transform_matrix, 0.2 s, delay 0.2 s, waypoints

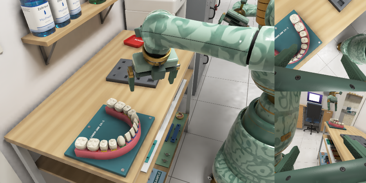R 305 -84 136, -18 98 -10, 89 20 41, 110. L 305 535 191, 29 -21 -94, -60 -80 -1, 110. Camera -36 970 589, 54 -58 -61, -77 -64 -7
right matrix: -0.417 0.891 -0.179 0.305 0.015 0.204 0.979 -0.084 0.909 0.406 -0.098 0.136; gripper: 0.110
left matrix: 0.747 -0.599 0.289 0.305 -0.562 -0.801 -0.205 0.535 0.354 -0.009 -0.935 0.191; gripper: 0.110

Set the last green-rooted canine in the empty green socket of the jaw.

done
